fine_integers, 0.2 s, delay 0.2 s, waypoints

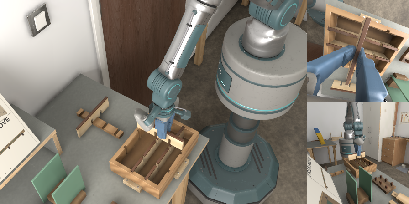R 467 277 128, 0 0 -100, 67 74 0, 8. Base. Camera 622 953 1151, -11 -62 -78, -98 18 0
46666,27718,12798,11356,29274,56,778,0,0,0

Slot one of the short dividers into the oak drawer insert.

46624,27761,11681,11418,29242,89,0,65,-47,3
